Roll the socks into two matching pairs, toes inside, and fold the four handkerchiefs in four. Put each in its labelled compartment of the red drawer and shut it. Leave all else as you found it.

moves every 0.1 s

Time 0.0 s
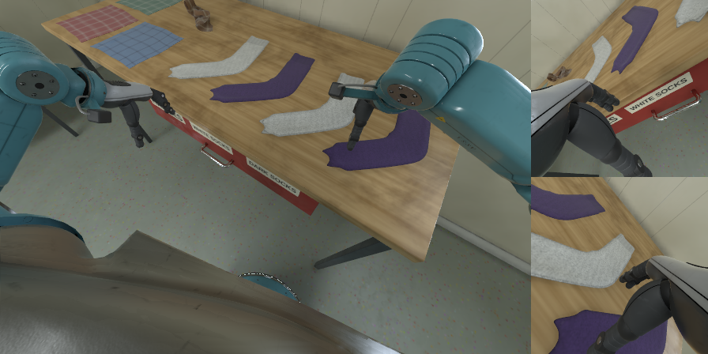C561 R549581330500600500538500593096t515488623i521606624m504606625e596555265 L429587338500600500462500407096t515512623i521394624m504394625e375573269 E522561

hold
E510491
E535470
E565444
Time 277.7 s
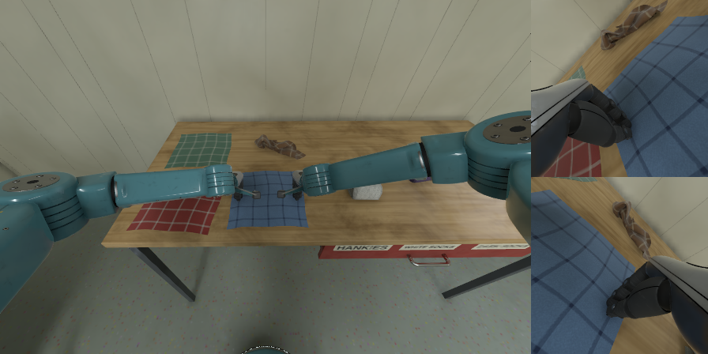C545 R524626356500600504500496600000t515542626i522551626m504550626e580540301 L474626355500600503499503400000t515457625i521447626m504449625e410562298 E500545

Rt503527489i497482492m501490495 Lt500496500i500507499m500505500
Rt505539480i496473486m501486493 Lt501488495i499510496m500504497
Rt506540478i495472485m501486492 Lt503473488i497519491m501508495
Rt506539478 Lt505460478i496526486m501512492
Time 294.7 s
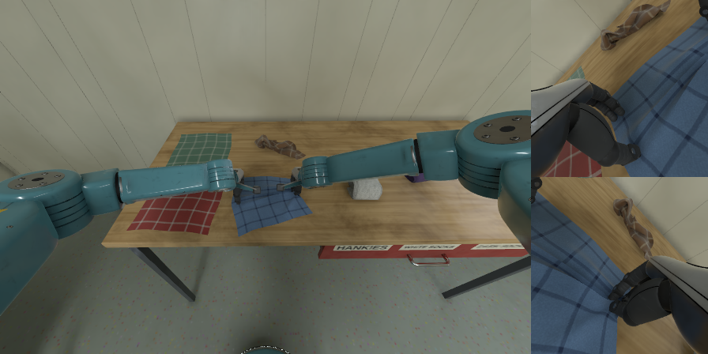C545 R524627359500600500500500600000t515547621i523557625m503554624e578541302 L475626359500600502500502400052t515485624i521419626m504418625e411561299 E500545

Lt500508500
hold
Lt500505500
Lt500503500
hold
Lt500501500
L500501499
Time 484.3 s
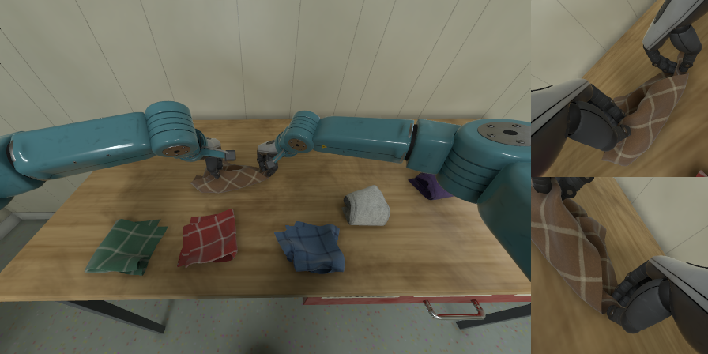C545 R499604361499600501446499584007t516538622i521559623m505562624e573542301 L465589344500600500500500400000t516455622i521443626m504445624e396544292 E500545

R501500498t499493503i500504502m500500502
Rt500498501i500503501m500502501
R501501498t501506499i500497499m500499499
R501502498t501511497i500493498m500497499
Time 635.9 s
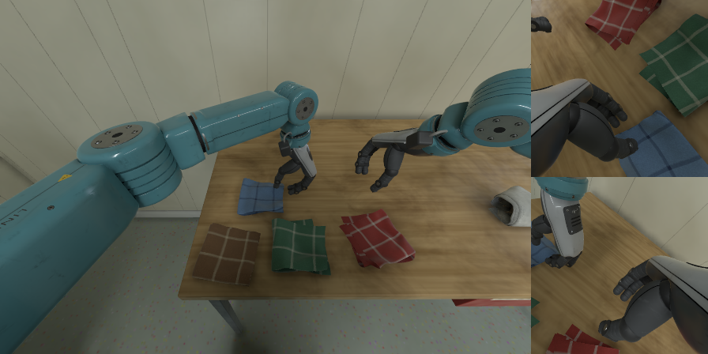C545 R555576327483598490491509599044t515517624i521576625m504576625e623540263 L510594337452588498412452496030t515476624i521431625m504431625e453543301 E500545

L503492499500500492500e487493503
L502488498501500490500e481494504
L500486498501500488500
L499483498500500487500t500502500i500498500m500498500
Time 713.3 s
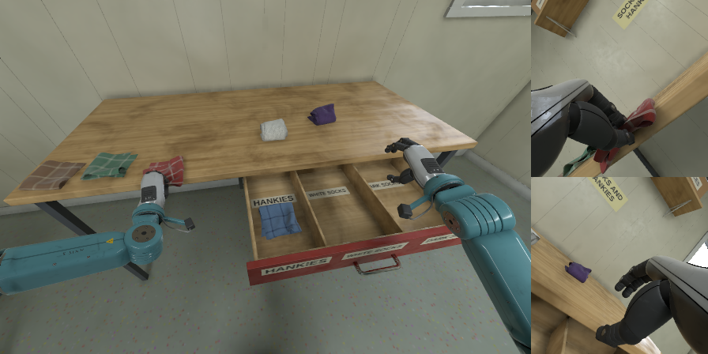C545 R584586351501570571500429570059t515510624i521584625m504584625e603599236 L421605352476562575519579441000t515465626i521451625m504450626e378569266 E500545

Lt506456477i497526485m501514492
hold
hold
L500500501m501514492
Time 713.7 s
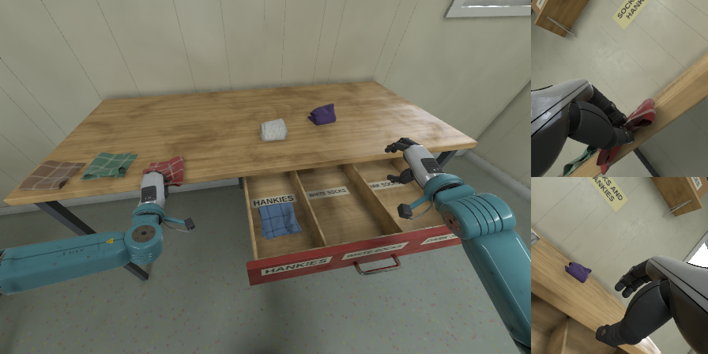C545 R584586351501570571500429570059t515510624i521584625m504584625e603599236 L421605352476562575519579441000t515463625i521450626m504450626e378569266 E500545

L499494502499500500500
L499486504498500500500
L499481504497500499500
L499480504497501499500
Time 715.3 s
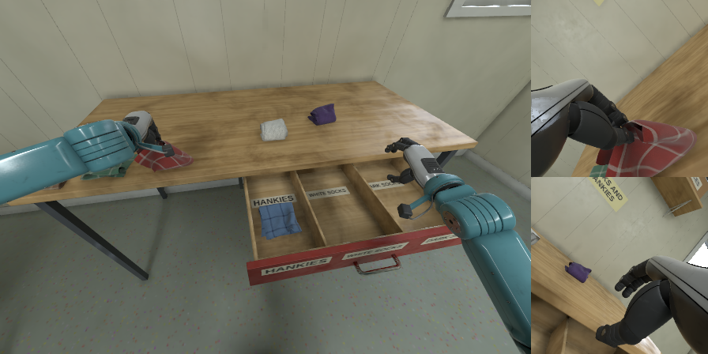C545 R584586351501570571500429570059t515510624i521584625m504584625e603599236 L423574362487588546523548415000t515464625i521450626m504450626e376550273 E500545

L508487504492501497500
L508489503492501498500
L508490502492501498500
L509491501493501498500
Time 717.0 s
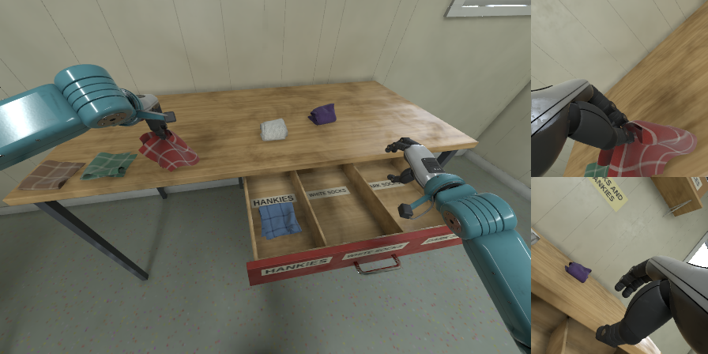C545 R584586351501570571500429570059t515510624i521584625m504584625e603599236 L429567362492595530522531408000t515464626i521450626m504450626e382543280 E500545

L507501492499500500500
L514501484498501499500
L519501479497501499500
L520502478496501499500
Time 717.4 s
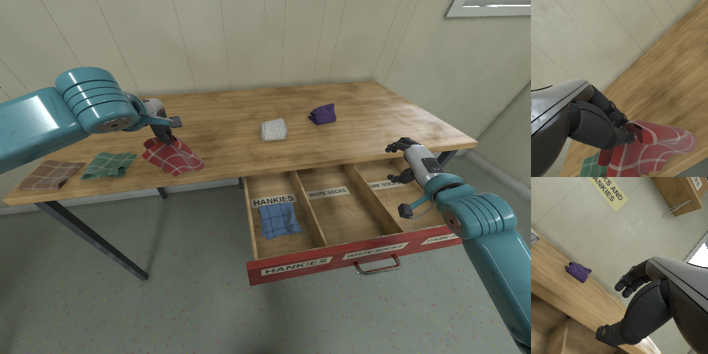C545 R584586351501570571500429570059t515510624i521584625m504584625e603599236 L435568355494596527522528407000t515464626i521450626m504450626e382543280 E500545

L522503477496501499500
L524503476496501500500
L526503475496501500500
L527503474496501499500
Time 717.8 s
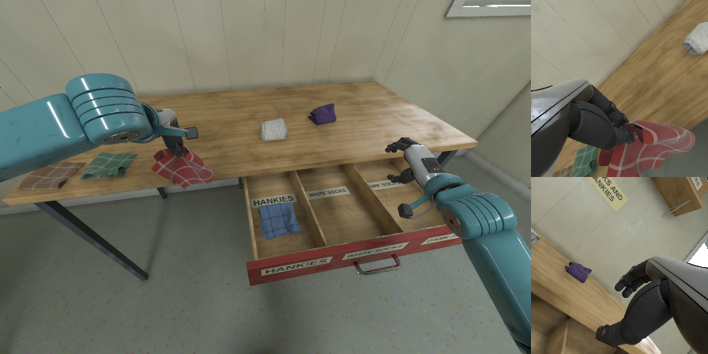C545 R584586351501570571500429570059t515510624i521584625m504584625e603599236 L446569345495597522520523405000t515464626i521450626m504450626e385544284 E500545

L528503473496501499500e513497511
L529504472496502499500
L530504471495502499500e518496514
L531505471495501499500e520489516
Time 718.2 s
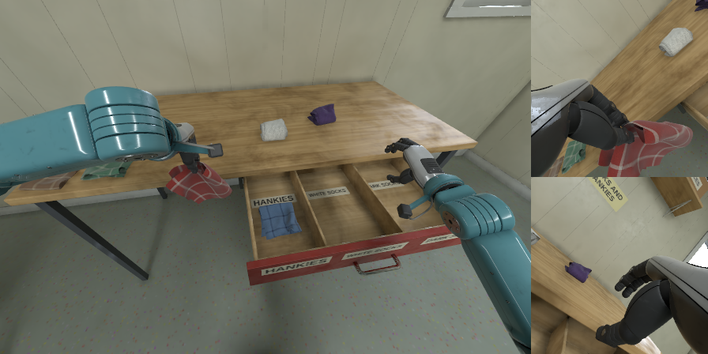C545 R584586351501570571500429570059t515510624i521584625m504584625e603599236 L458571332497599517519517403000t515464626i521450626m504450626e392543289 E500545

L532504472495501499500e521477515
L533504471495501499500e524471514
L533504471495502499500e528469513
L533505471495502499500e531466511
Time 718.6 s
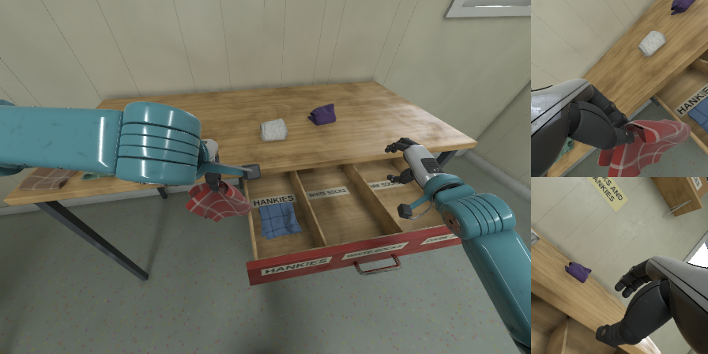C545 R584586351501570571500429570059t515510624i521584625m504584625e603599236 L472573320498599511517511402000t515464626i521450626m504450626e402532295 E500545

L534505471494501499500e536464509
L536504470494500499500e542464507
L536504471494500499500e545468504
L536504471494500499500e544473502
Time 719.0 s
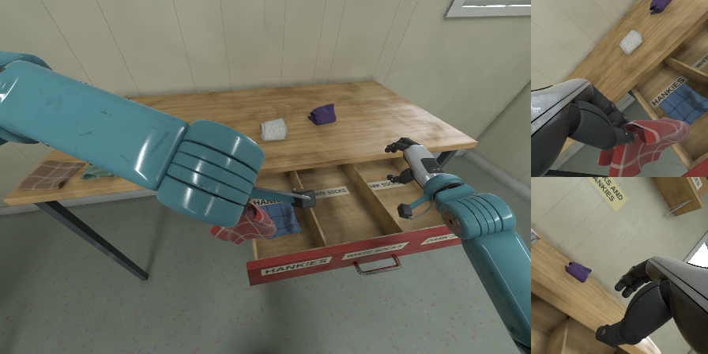C545 R584586351501570571500429570059t515510624i521584625m504584625e603599236 L487575307499600503517503401000t515464626i521450626m504450626e419517298 E500545

L536504472495500499500e545478500
L536506474495500499500e543490501
L535506476495500499500
L533507479494500499500
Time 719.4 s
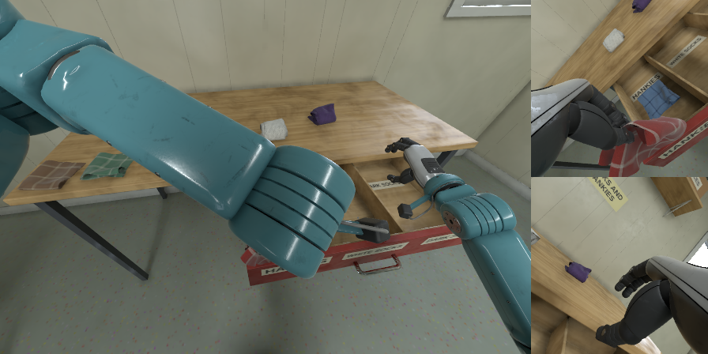C545 R584586351501570571500429570059t515510624i521584625m504584625e603599236 L502578295500600496517496402000t515464625i521450626m504450626e438512298 E500545

L530509483495500499500
L528511486497501499500e528515502
L527517489498501499500
L525524492499500499500
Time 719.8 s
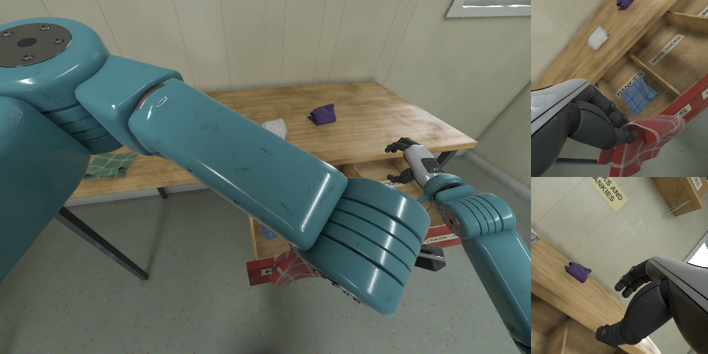C545 R584586351501570571500429570059t515510624i521584625m504584625e603599236 L514584290501600491516491402000t515464625i521450626m504450626e452518299 E500545

L517527497e518523502
L509526502e508530505
L501525508e499532506
L498523512e493530506
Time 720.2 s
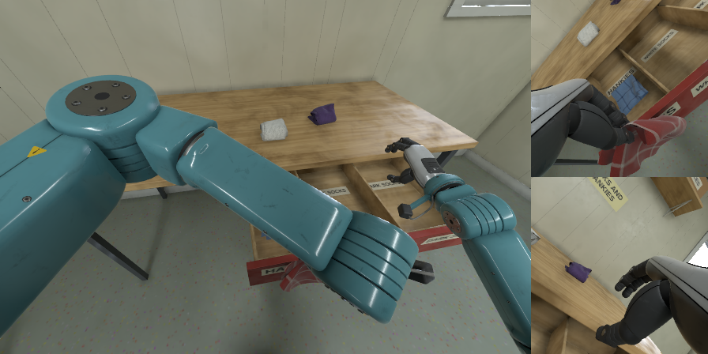C545 R584586351501570571500429570059t515510624i521584625m504584625e603599236 L517595291501600491517491402000t515464625i521450626m504450626e457529300 E500545

L496516513499500499500e489523505
L497509513498500499500e488517504
L498505513497500499500e488515503
L498504514497500499500e488513503
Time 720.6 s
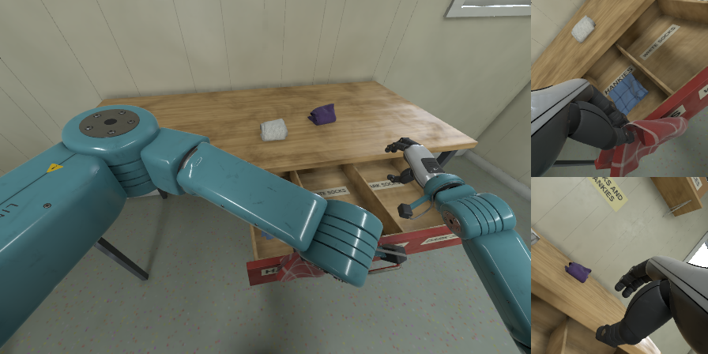C545 R584586351501570571500429570059t515510624i521584625m504584625e603599236 L516599297502599488516488402000t515464625i521450626m504450626e452538302 E500545

L497505515496500499500e488514502
L497506517496500499500e487517502
L497506517496500499500e488514501
L496507518496500499500
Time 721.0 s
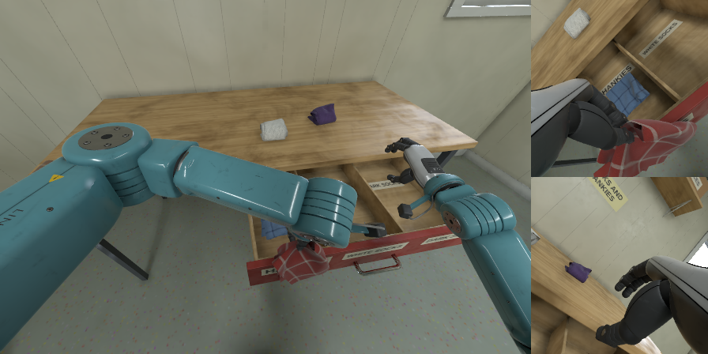C545 R584586351501570571500429570059t515510624i521584625m504584625e603599236 L515601303503598482516481403000t515464625i521450626m504450626e447544302 E500545

L496507519496500499500
L497508519495500499500
L497508520494500499500
L496508520494500499500
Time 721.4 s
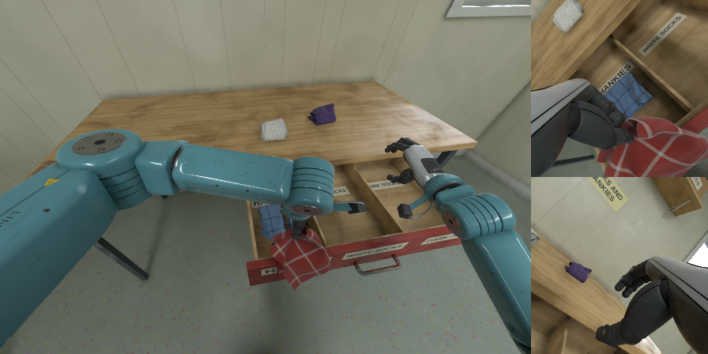C545 R584586351501570571500429570059t515510624i521584625m504584625e603599236 L514605312504596474516473405000t515464625i521450626m504450626e443546303 E500545

L496508521495500499500
L496508520495500498500
L498505512
hold
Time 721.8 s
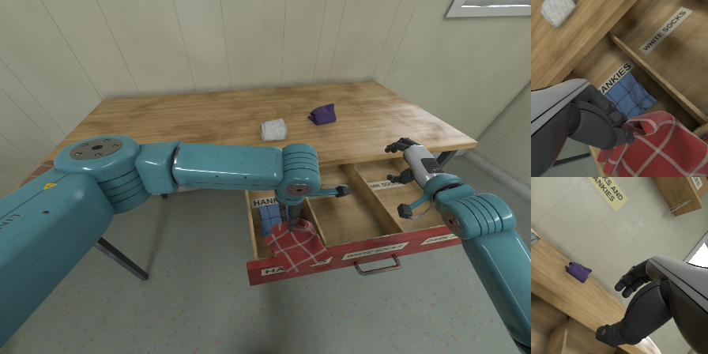C545 R584586351501570571500429570059t515510624i521584625m504584625e603599235 L513607318506595468515468407000t515464625i521450626m504450626e441549303 E500545

hold
L500500500
hold
hold
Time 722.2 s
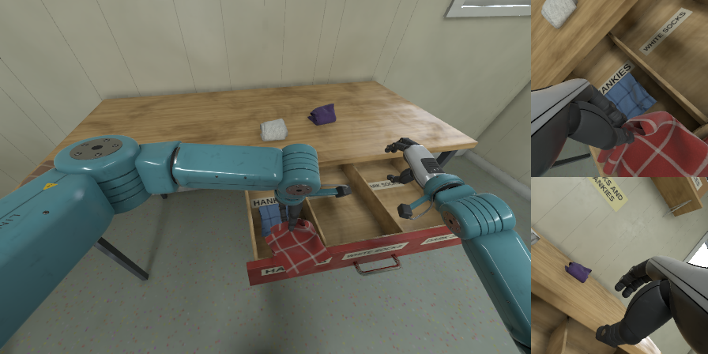C545 R584586351501570571500429570059t515510624i521584625m504584625e603599236 L513607318506595469515468407000t515464625i521450626m504450626e441549303 E500545

hold
hold
L499502504499501500500
L497504508498503500500
L497506510497504500500
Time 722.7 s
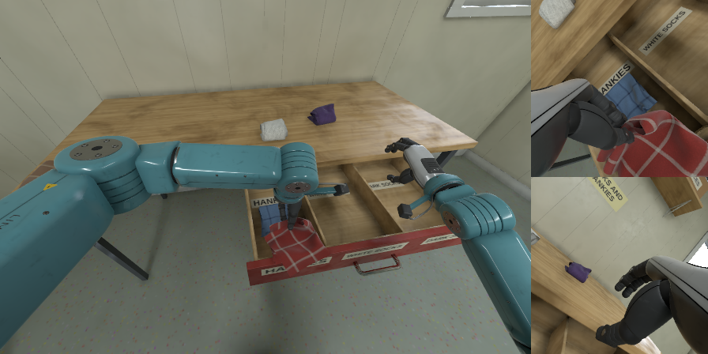C545 R584586351501570571500429570059t515510624i521584625m504584625e603599236 L512608319505594467514467407000t515464625i521450626m504450626e440549303 E500545

L496507511497504500500
L497507512497504500500
L496508513498504499500
L497508514498504499500e500501500
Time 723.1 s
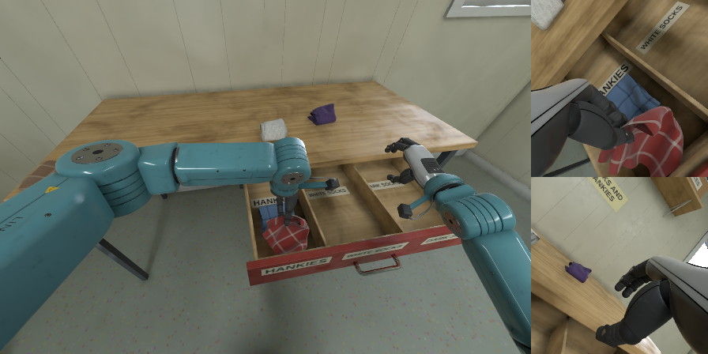C545 R584586351501570571500429570059t515510624i521584625m504584625e603599236 L511611324503593463508463408000t515464625i521450626m504450626e439551302 E500545

L497509516498503500500e502501500
L498509517498502500500e504503500
L497510516497502500500e505505499
L497510516498502500500
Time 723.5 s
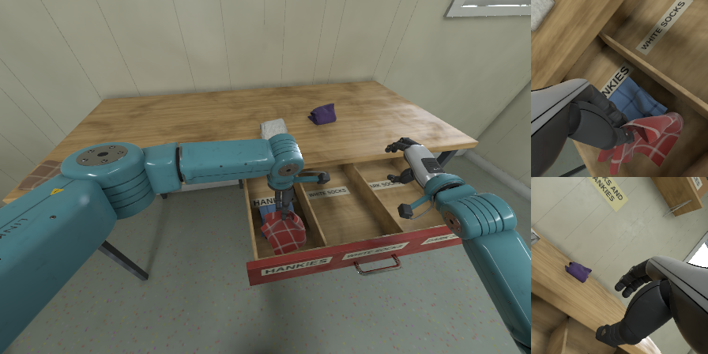C545 R584586351501570571500429570059t515510624i521584625m504584625e603599235 L509615331502591459504459409000t515464625i521450626m504450626e441552302 E500545

L498511515499502499500
L498513514
L498513514501500500500
L498514513
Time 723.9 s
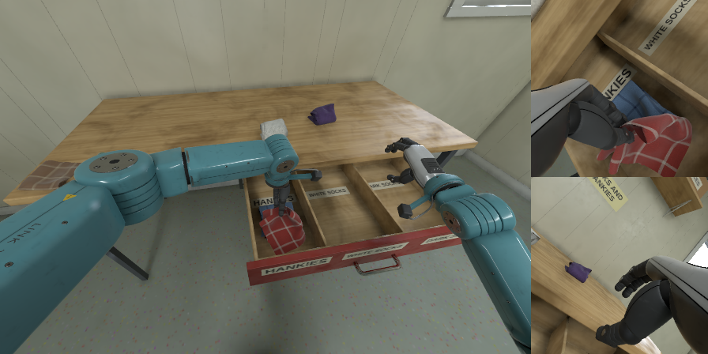C545 R584586351501570571500429570059t515510624i521584625m504584625e603599236 L509620337501591458503458409000t515464625i521450626m504450626e444555301 E500545

L498514512
L498513511502500500500
L499513510
L500512508503500500500
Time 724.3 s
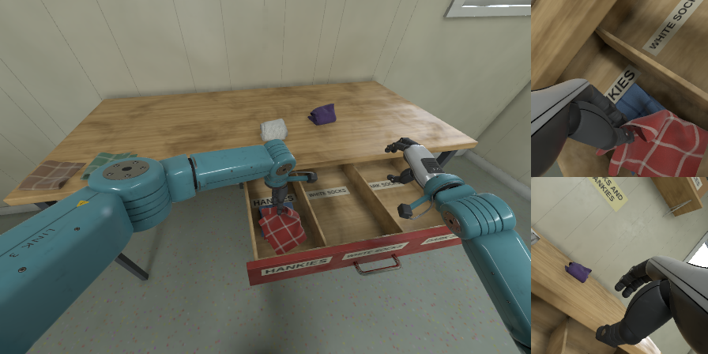C545 R584586351501570571500429570059t515510624i521584625m504584625e603599236 L508626342501592460503460409000t515464625i521450626m504450626e447558300 E500545

L499512508503500500500
L499511507503500500500
L499510505503500500500e502510497
L500505503
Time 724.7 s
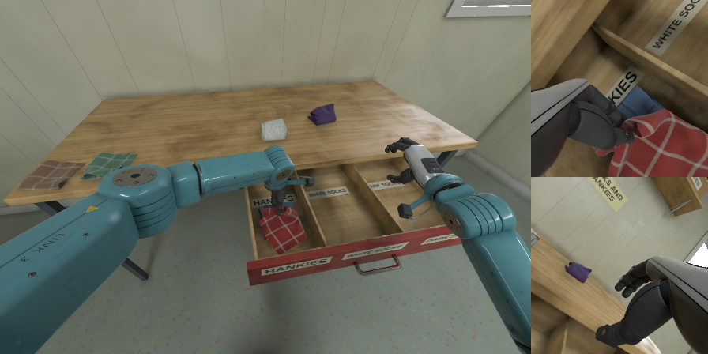C545 R584586351501570571500429570059t515510624i521584625m504584625e603599236 L508631345501593464503464407000t515464625i521450626m504450626e448561299 E500545

L500502501
hold
hold
hold
L500501501
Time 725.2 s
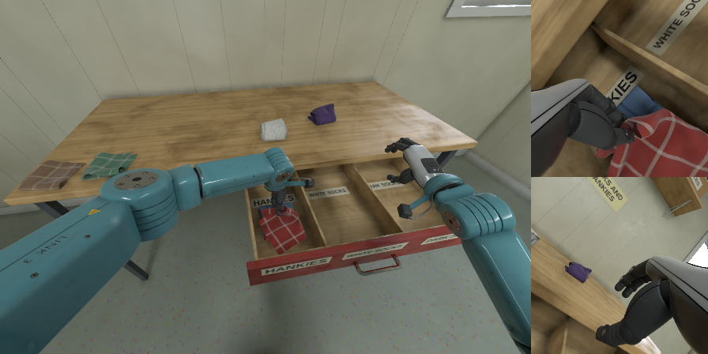C545 R584586351501570571500429570059t515510624i521584625m504584625e603599236 L508631346501593464503464407000t515464625i521450626m504450626e448562299 E500545

L499502502501500500500
L499503503
L499503503
L500502502
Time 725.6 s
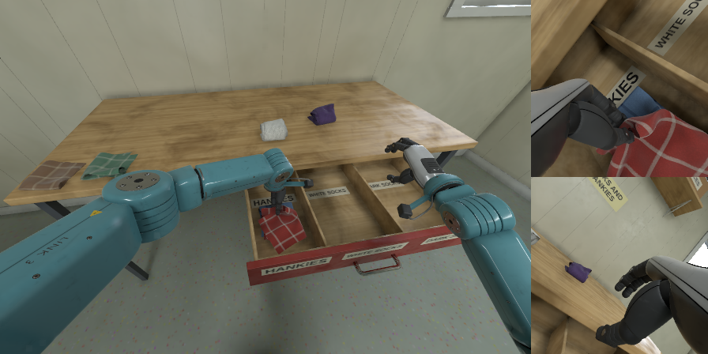C545 R584586351501570571500429570059t515510624i521584625m504584625e603599236 L507633347501594465503465406000t515464625i521450626m504450626e449562299 E500545

L500502502501500500500t505458478i496527485
L500501502502500500500t504467484i498520490m501509494
L500501502502500500500t501482494i499508496m500503497
L499500501502500500500t500500498i500492500m500492499
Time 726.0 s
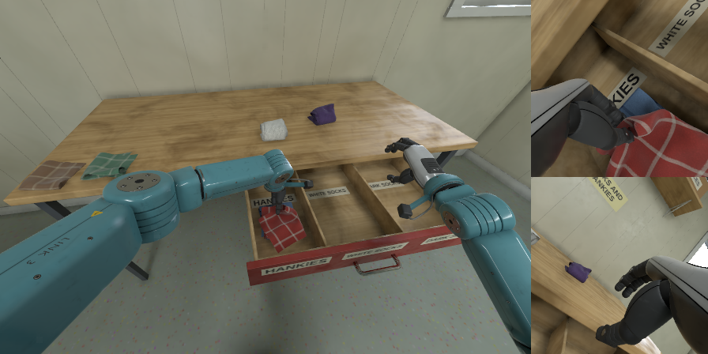C545 R584586351501570571500429570059t515510624i521584625m504584625e603599236 L507633348501594467503467406000t515463625i521448626m504448626e449562299 E500545

L499500501503500500500t500496499i500498500m499497500
Lt500503499i500493499m500493499
L500499501502500500500t500503500i500496500m500497500
L500499501502500500500t500509500i500491500m500492500
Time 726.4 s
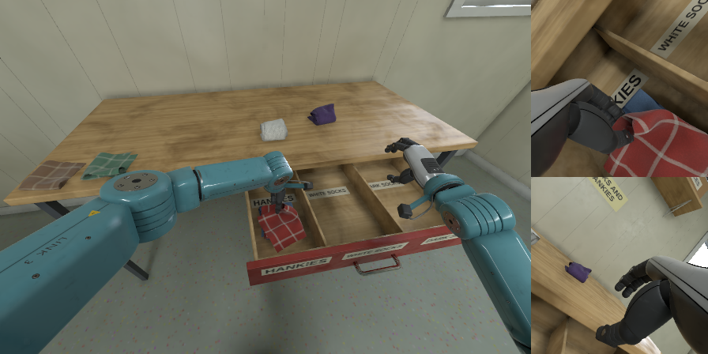C545 R584586351501570571500429570059t515510624i521584625m504584625e603599236 L507633348501596471503471404008t515464624i521442625m504442625e447562299 E500545

L500500501503500500500t500503500i500497500m500498500
L500500501t500507500i500494500m500493500
L499499501503500500500t500509500i500491500m500491500
L499496502505500501500e495504500
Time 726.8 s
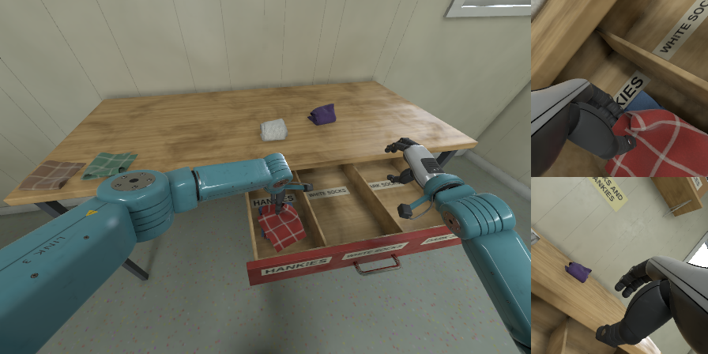C545 R584586351501570571500429570059t515510624i521584625m504584625e603599236 L507632349501597475502475403026t515473624i521433625m504433625e446562299 E500545

L500493503507500501500e493505499
L500492502507500500500
L499492502507500500500
L499492503508500501500
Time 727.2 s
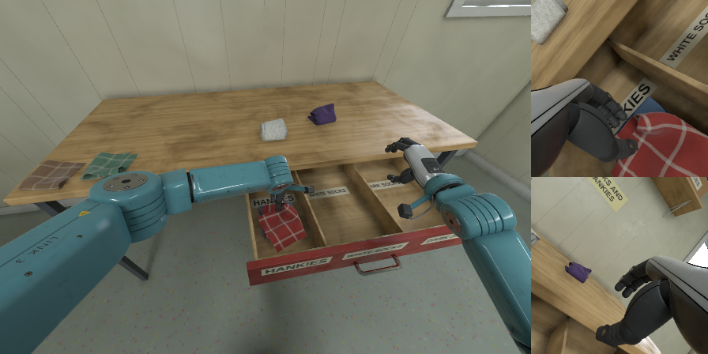C545 R584586351501570571500429570059t515510624i521584625m504584625e603599236 L507629350500599486503486401032t515477624i521430625m504430625e443563299 E500545

L500492502508500501500
L500490499507500500500
L500489497506500500500
L501487494506500500500
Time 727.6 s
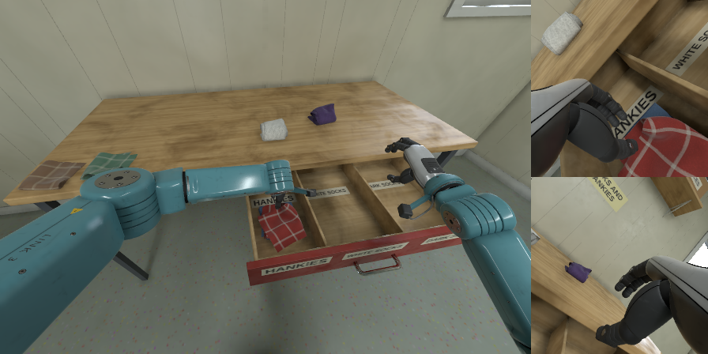C545 R584586351501570571500429570059t515510624i521584625m504584625e603599236 L507625350500600496503496400032t515477624i521429625m504430625e441562300 E500545

L501485492506500500500t500501500i500499500m500499500
L501484491504499500500
L501484490t500503500i500498500m500497500
L499483489498497500500i500498500e497489503
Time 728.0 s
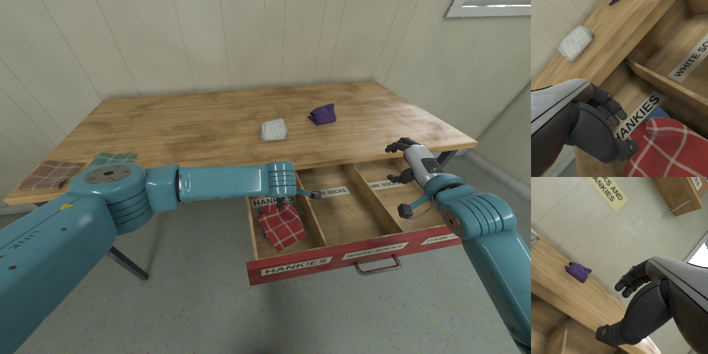C545 R584586351501570571500429570059t515510624i521584625m504584625e603599236 L507618346500600501504501400035t515478624i521428625m504428625e438560301 E500545

L498483487496496500500t500503500i500498500
L497484486495497500500t500503500i500497500m500498500
L496485486495497500500m500498500
L495487486495497500500t500503500i500497500m500497500
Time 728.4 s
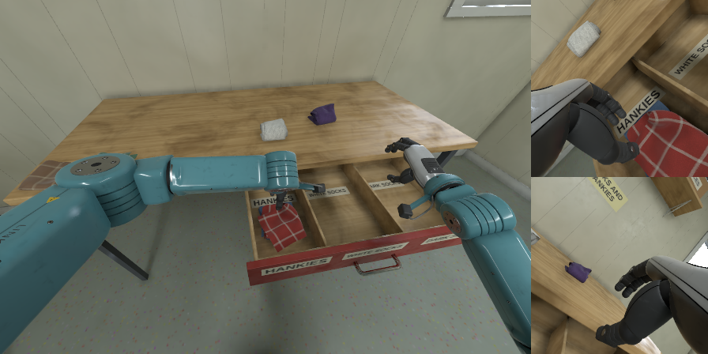C545 R584586351501570571500429570059t515510624i521584625m504584625e603599236 L506611340501600494509494401041t515481624i521425625m504425625e436556302 E500545

L496489487496497500500
L497493493i500499500
hold
L500500500
hold
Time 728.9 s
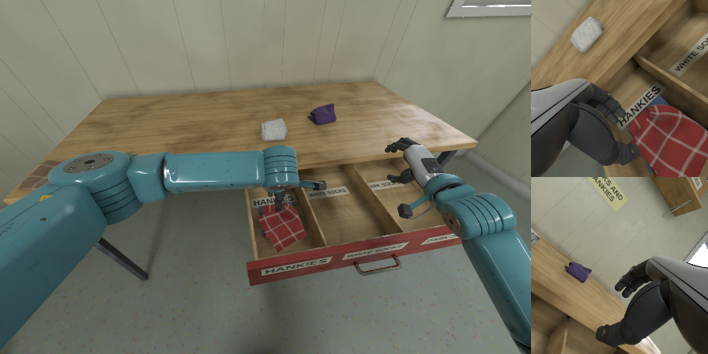C545 R584586351501570571500429570059t515510624i521584625m504584625e603599236 L505609337501600492511492401044t515483624i521424625m504424625e435555302 E500545

L500501499t501499500i500501500
L496504497501501500500m500501500
L492508494503502500500m500501500
L490510491505503500500t500496500i500503500m500502500
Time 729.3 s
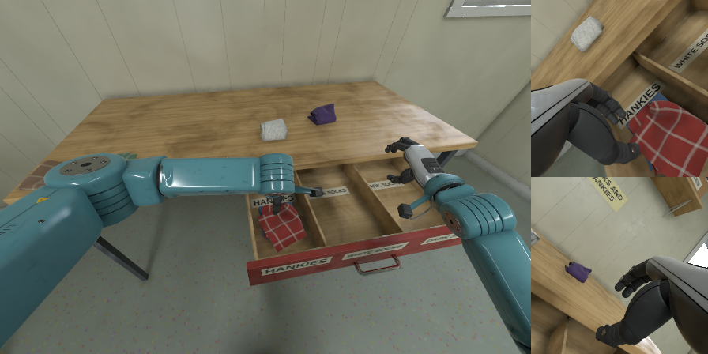C545 R584586351501570571500429570059t515510624i521584625m504584625e603599236 L502611336501600495509495401043t515482624i521424625m504424625e432556301 E500545

L489512490506504501500t500499500i500501500
L490515490507504501500t500496500i500503500m500502500
L491517492507504500500t500501500i500501500m500501500e489507497
L493519494507504500500t500497500i500503500m500501500e492507497
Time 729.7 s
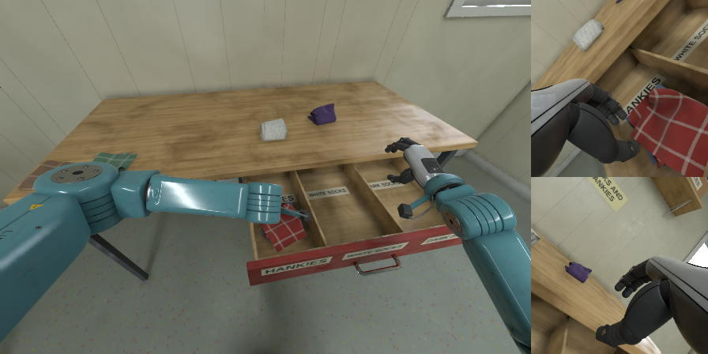C545 R584586351501570571500429570059t515510624i521584625m504584625e603599236 L498617332500600505503505400038t515480624i521427625m504426625e427559300 E500545

L495520496507503501500t500501500i500499500
L497521498504502501500i500499500
L499521499
L500522500
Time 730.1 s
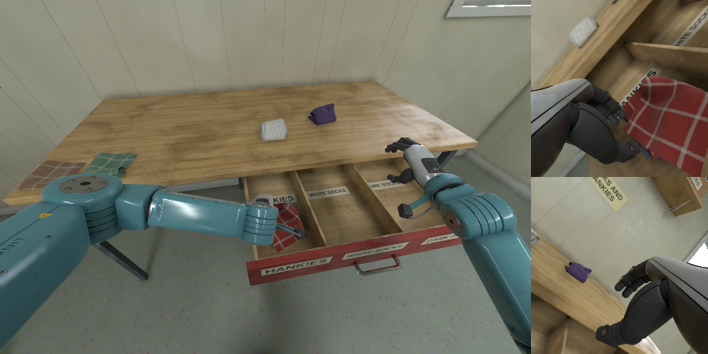C545 R584586351501570571500429570059t515510624i521584625m504584625e603599236 L497626332499599510501510401039t515480624i521427625m504427625e426564299 E500545

L501521500
L500519500
L500517500e502506498
L500512500
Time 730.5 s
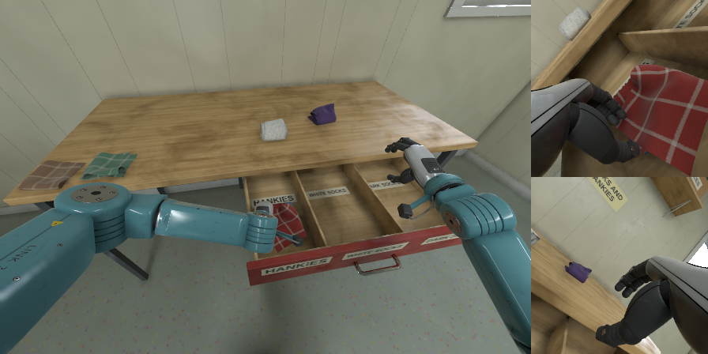C545 R584586351501570571500429570059t515510624i521584625m504584625e603599236 L497634332499599510501510401039t515480624i521427625m504427625e427568297 E500545

L500507500
L500505500
L500505500
L500506500
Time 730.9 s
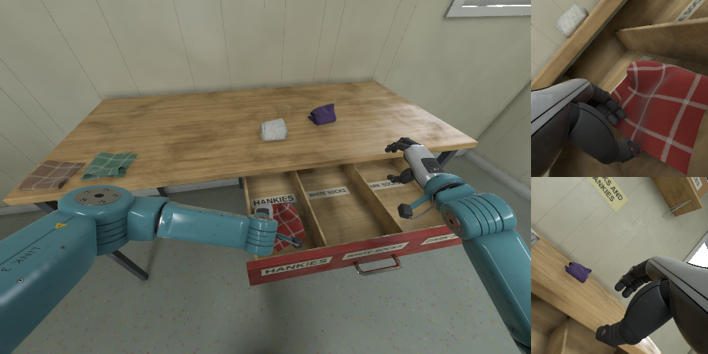C545 R584586351501570571500429570059t515510624i521584625m504584625e603599236 L497636332500599510501510401039t515480624i521427625m504427625e427569297 E500545

L500506499
L500505500
L500505500
hold
Lt500502501i500498500m500498500
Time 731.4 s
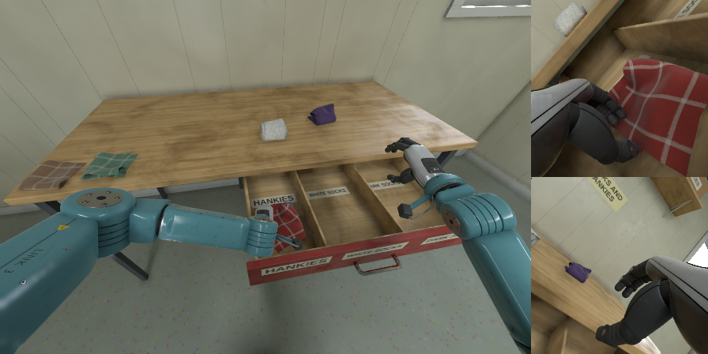C545 R584586351501570571500429570059t515510624i521584625m504584625e603599236 L498638332500600510501510400038t515480624i521427625m504427625e428570297 E500545

L499504501
L499504502t501504501i500497500m500497500
L499504503t501506500i500497500m500497500
L499505503500500500500t501505500i500498500m500498500
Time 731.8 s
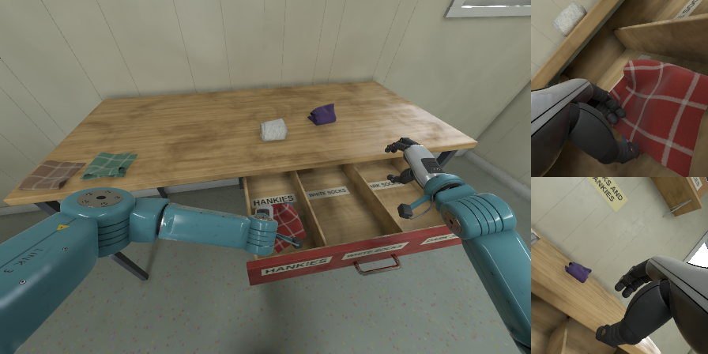C545 R584586351501570571500429570059t515510624i521584625m504584625e603599236 L498637332500600510501510400044t514482624i521424625m504424625e428570297 E500545

L499505503t501507500i500497500m500497500
L499504503
L499504502500500500500t502508500i500496500m500496500
L499504502i500498500m500498500
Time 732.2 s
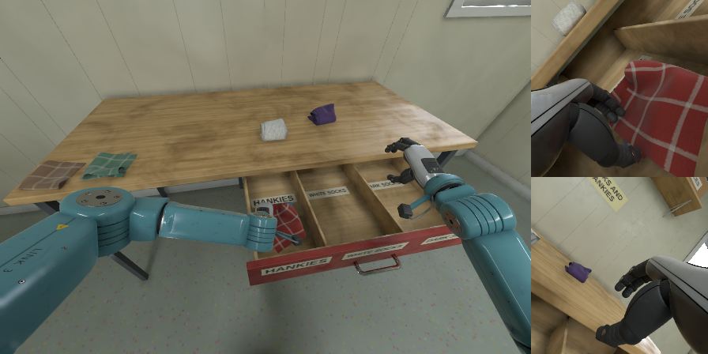C545 R584586351501570571500429570059t515510624i521584625m504584625e603599236 L498637333500600509501509400052t514487624i521420625m504420625e428570297 E500545

L499504502t502509500i500496500m500496500
L499504502500499501500t502507501
L499504502t502509500i500495500m500495500
L499504502500500500500t502507500i500498500m500498500
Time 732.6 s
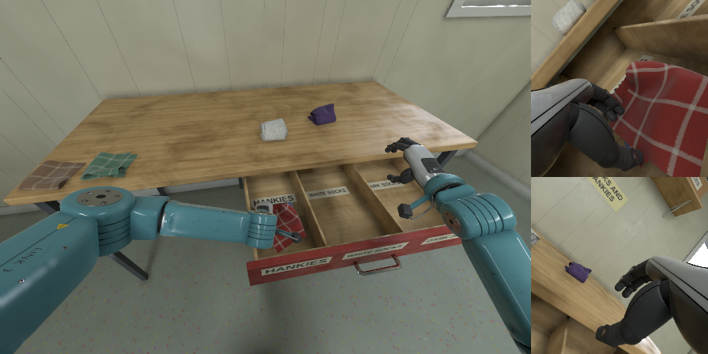C545 R584586351501570571500429570059t515510624i521584625m504584625e603599236 L497637335500600508501508400061t515492624i521416626m504416625e428569297 E500545

L500504501t502509500i500496500m500496500
L500504501500500500500t502508500m500497500
L500504501t501509500i500495500m500495500
L499504502t501508500
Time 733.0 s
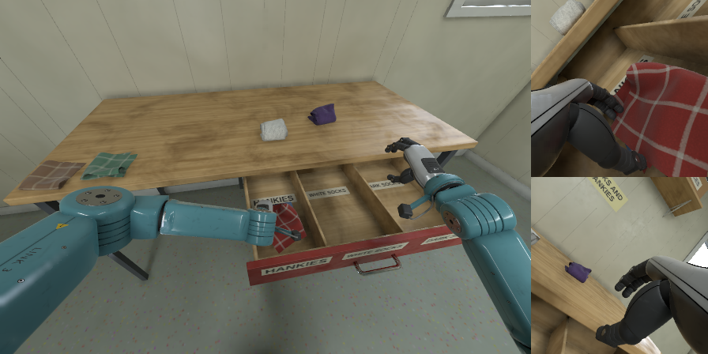C545 R584586351501570571500429570059t515510624i521584625m504584625e603599236 L498637336500600508501508400071t516498624i521412626m504412625e428569297 E500545

L499504502t501508499i500496500m500496500
hold
L500504500
Lt500503500
